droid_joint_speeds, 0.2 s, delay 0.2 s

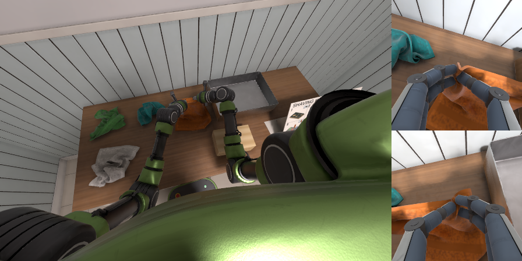R joints 9 2 108 48 -77 78, 612 -215 138, 63 0 -78, -11 -99 -9, 0, tips 0 -10 143, 12 6 144, -12 7 143. L joints -31 7 99 18 -47 106, 613 -68 139, 72 0 -70, 10 -99 9, 0, tips 0 8 142, 12 -8 144, -12 -8 145. Torso joints 701. Base. Camera 92 -20 835, 41 -13 -90, -31 -95 0

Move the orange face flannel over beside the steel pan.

[-0.03, 0.23, -0.52, 0.03, 0.17, -0.15, 1.00, 0.000, 0.000, 0.000, 0.000, 0.000, 0.000, 0.000, 0.000, 0.000, 0.09, 0.21, -0.54, 0.26, 0.27, -0.32, 1.00, 0.000, 0.000, 0.000, 0.000, 0.000, 0.000, 0.000, 0.000, 0.000, 0.000, 0.000, 0.000, 0.00]
